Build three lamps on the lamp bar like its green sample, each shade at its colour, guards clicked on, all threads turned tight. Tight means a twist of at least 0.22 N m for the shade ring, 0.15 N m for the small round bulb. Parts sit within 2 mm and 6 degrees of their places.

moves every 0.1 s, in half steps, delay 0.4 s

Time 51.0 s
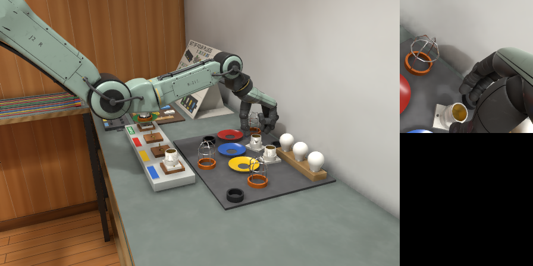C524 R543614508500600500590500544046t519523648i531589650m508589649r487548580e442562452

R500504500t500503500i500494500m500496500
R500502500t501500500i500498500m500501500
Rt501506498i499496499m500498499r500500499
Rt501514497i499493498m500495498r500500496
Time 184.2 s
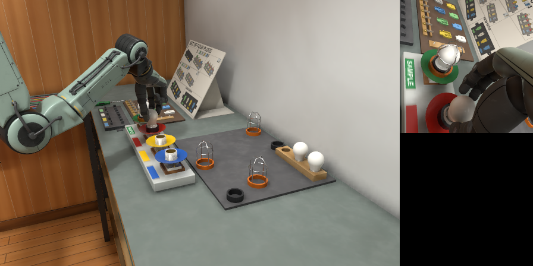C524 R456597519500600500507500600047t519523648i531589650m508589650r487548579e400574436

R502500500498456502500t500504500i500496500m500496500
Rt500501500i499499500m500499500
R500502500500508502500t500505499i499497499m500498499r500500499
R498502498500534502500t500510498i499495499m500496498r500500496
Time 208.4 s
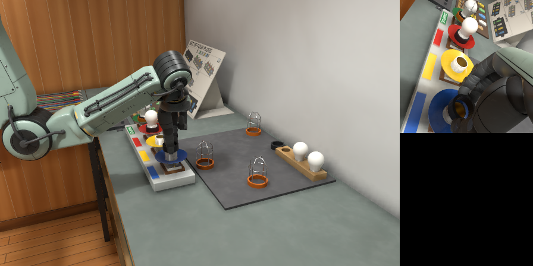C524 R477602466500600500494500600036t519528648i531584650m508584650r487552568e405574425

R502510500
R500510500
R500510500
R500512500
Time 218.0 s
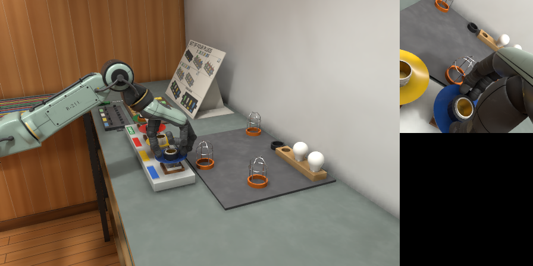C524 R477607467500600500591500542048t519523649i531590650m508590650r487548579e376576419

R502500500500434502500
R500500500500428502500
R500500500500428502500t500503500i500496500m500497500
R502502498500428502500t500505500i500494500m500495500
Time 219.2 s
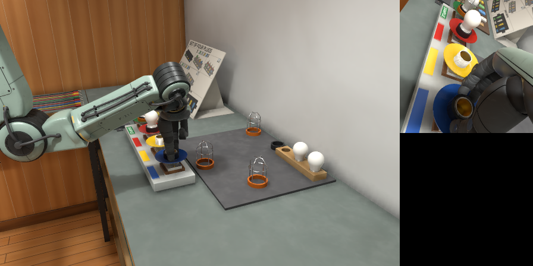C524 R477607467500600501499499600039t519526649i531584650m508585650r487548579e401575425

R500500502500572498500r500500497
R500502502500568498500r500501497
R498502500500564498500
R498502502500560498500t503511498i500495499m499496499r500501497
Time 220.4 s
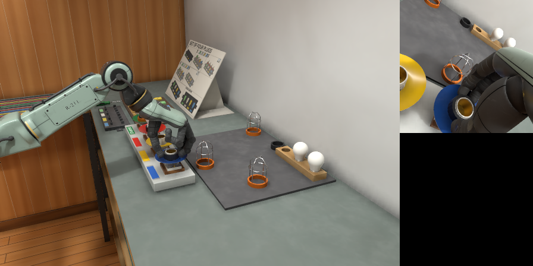C524 R477607467500600500599500511037t519527649i531583650m508584650r487551568e376576418

R500500504500574500500t501505499i499497499m500498499
R500498504500576502500t500501500i500499500m500499500
R502498502498546502500t500499500i501500500m500501500
R502498500498482502500i500501500
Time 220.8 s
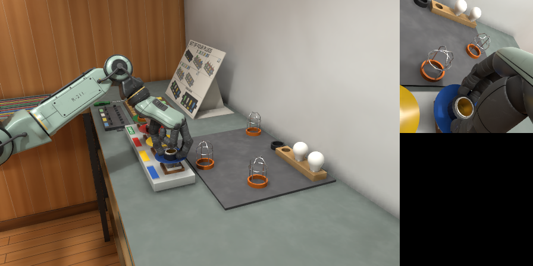C524 R477607467501600501590499457037t519528649i531584650m508584650r487552568e383577422

R498496500500434502500t500499500m500501500
R496496498500424500500i500502500m500501500
R498498498500428498500t500496500i500504500m500505500
R500500500500432498500i500505500m500504500
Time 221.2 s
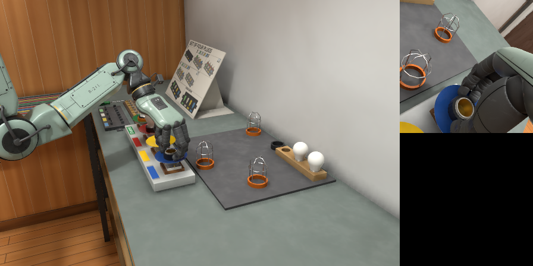C524 R477607467500600500581500441040t519526649i531584650m508585650r487552568e389576427

R502500500500436498500r500499502
R500500500502438500500t500499500i500502500r500498506
R500500498502440500500r500497508
R500498498502440498500i500499500r500499506
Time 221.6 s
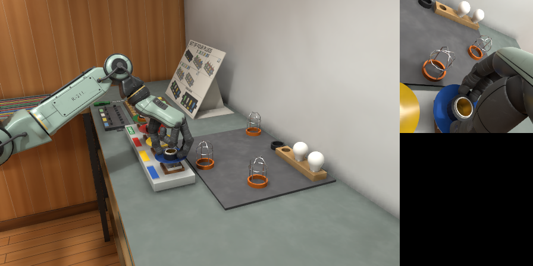C524 R477607467500600499600500492047t519523649i531589650m508589650r487552568e379576419

R500500500500440498500r500499504
R502500500500440500500r500499503
R502500498500440500500
R502500498502438500500r500500502
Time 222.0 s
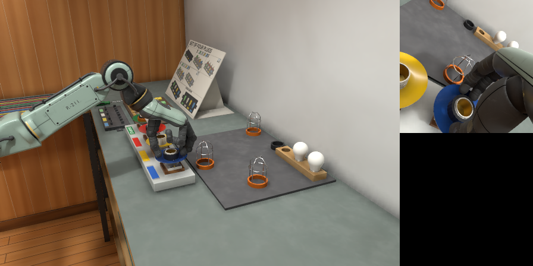C524 R477607467500600500593500537049t519522649i531590650m508590650r487549575e376576419

R500500498500434502500
R500500500500430502500t500501500
R502500500500428502500t500503500i500496500m500497500r500500501
R502502500500428502500t500505500i500494500m500495500
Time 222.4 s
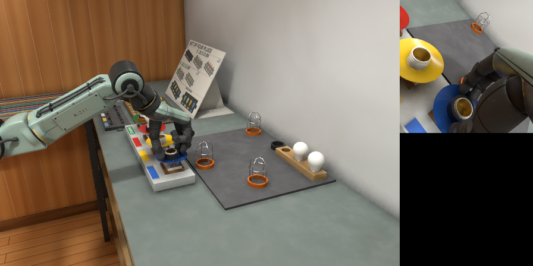C524 R477607467501600500566499575049t519522649i531589650m508590650r487548578e381577422

R502502498500434502500t500505500i500494500m500495500
R500500498500452502500t500504500m500495500
R500500500498476502500t500501500m500499500
R500502500498502502500t501505499i499495499m500498499r500500498
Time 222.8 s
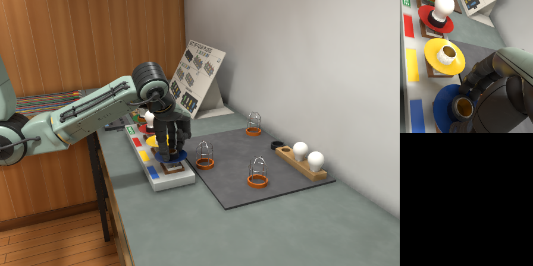C524 R477607467501600500518500598043t519524649i531586650m508587650r487549580e395576424

R498502500500528500500t501510498i499493498m500496498r500500496
R498502500500558500500t501512497i499492498m500495498
R498502500500578500500t502513497i499492498m500494498r500500496
R498500500500580500500t502512498m500495499r500500497
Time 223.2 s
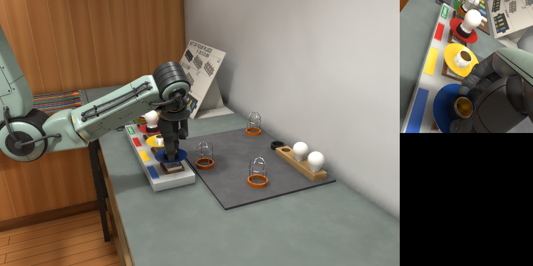C524 R477607467500600500501500600038t519527649i531584650m508584650r487549579e402575425

R498500500500574498500r500500497
R498500502500568498500r500501497
R498500502500566498500
R498500500500562498500r500501497
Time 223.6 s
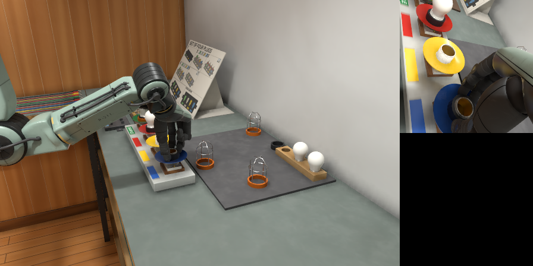C524 R477607467499600500552500585036t518528648i531583650m508583649r487549574e388577423

R498500500500560498500
R498500502500560500500t503512498r500501497
R500500502500558500500
R500500502500558498500
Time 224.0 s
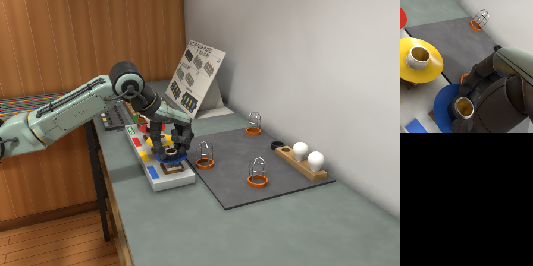C524 R477607467500600500583500556036t518528648i531583650m508583649r487550571e377576420

R500500502500560498500r500501499
R500500502500560500500
R500500502500564500500
R500500502500570500500
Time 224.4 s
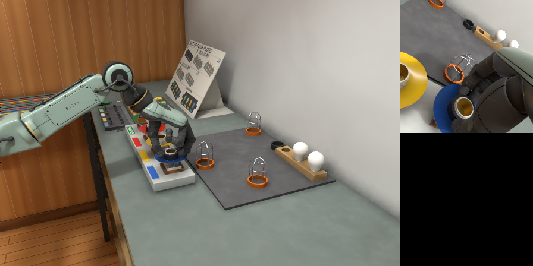C524 R477608467500600500599500515036t519528648i531583650m508583649r487551568e376576418

R500500502500572500500t502508499i499495499m500497499
R502498502498574502500t501502500i500498500m500499500
R502498504498568502500t500499500i500501500m500501500
hold
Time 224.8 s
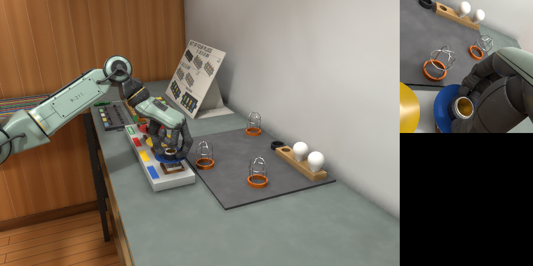C524 R477608467501600501594500466036t519528648i531583650m508583649r487552568e382577421

R500498502500506500500t501500500i500501500m500501500
R498498500500496500500t501499500i500501500m500501500
R500498500t501497500i500504500m500503500
Rt500496500i500505500m500504500
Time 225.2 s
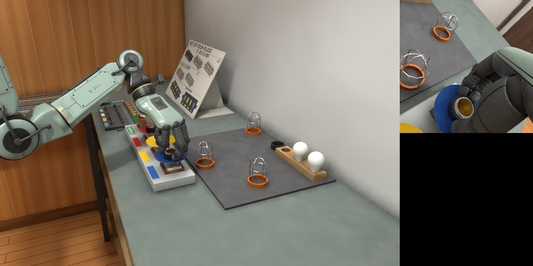C524 R477608467500600500571500430040t518526649i531585650m508585650r487552568e392576430

Rt500497500r500499502
R500500500500492500500t500499500i500501500r500498506
R498500498500462500500
R498498498500432500500t500499500
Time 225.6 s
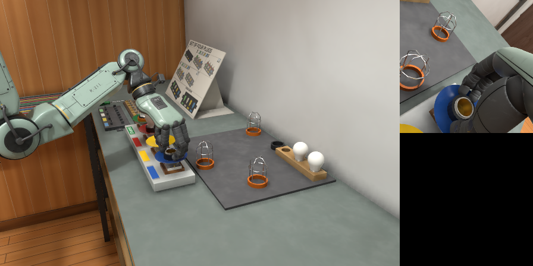C524 R477607467500600500573500431045t519524649i531588650m508588650r487552568e391576429

R498498498500424500500
R500498498500428500500r500500502
R500500500502432498500r500499504
R500500500502436498500r500499505
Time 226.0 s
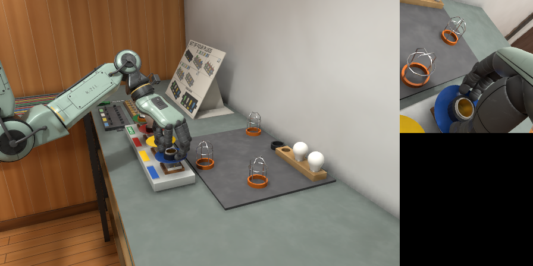C524 R477607467500600500592500460048t519523649i531589650m508589650r487550573e386577424

R500500498500438498500t501500500
R500500498500440498500r500500502
R500498500502442500500r500500501
R500500500502442500500r500500501
